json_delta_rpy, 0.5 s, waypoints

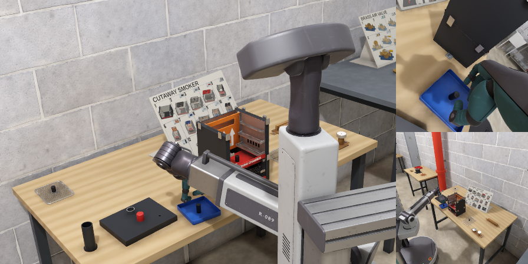R 524 279 56, -1 3 -100, 43 -90 -3, 19, tips 17 22 105, 17 74 105, 6 36 87, -8 31 78, -18 32 70. Base. Camera -898 577 959, 89 -20 -41, -24 -97 -6

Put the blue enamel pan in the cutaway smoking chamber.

{"arm": {"position": {"x": -3.1, "y": -7.3, "z": -13.0}, "rotation": {"roll": 0.3, "pitch": -0.4, "yaw": 0.1}, "grip": 0.14, "thumb": {"thumb_x": 0.0, "thumb_y": 5.0, "thumb_z": -1.0}, "index": {"index_x": 0.0, "index_y": -5.0, "index_z": 0.0}, "middle": {"middle_x": 0.0, "middle_y": 0.0, "middle_z": 0.1}, "ring": {"ring_x": -0.1, "ring_y": 0.0, "ring_z": -0.1}, "little": {"little_x": -0.1, "little_y": 0.0, "little_z": 0.2}}, "base": {"forward": 0.0, "left": 0.1, "turn_left": 0.0}}
